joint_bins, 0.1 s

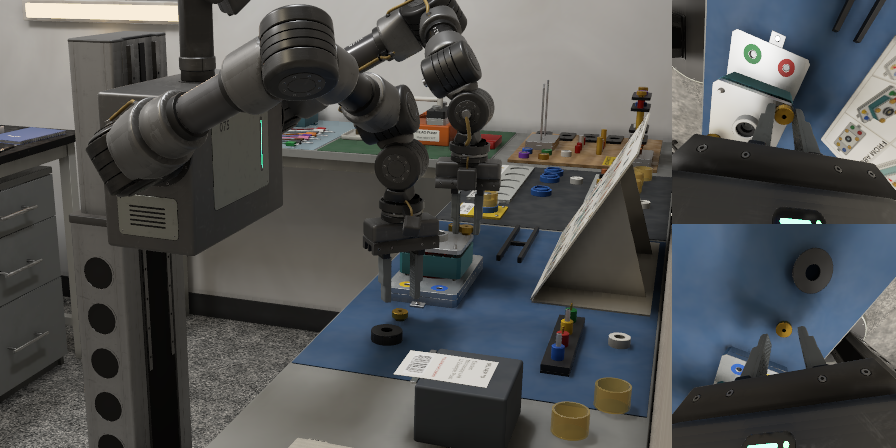R joints 121 15 -123 113 -57 19 53, 477 -133 48, 1 0 -100, -75 -66 -1, 39. L joints 122 10 -119 98 -64 29 96, 523 101 97, 0 0 -100, 99 16 0, 25. Torso joints 577. Base. Camera 908 -1486 566, -36 89 -28, 93 37 0

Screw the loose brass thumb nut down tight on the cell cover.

128 128 128 128 128 128 128 89 131 127 123 129 134 129 85 47 128 128 128 128
